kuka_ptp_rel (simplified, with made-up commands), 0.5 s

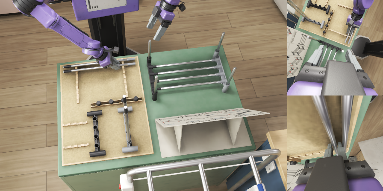R joints 133 17 33 126 -26 -12 137, 376 -11 27, 2 51 -86, -100 8 2, 19. L joints 130 67 81 119 -29 -92 -4, 427 163 304, 21 -46 -86, -98 -12 -17, 74. Torso joints 674. Base. Camera 1274 -91 1357, -46 12 -88, 23 97 1

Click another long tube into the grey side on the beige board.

R: PTP_REL {A1 1.86, A2 0.64, A3 0.45, A4 0.64, A5 1.14, A6 -1.49, A7 0.69}
R: GRIP(0.4)
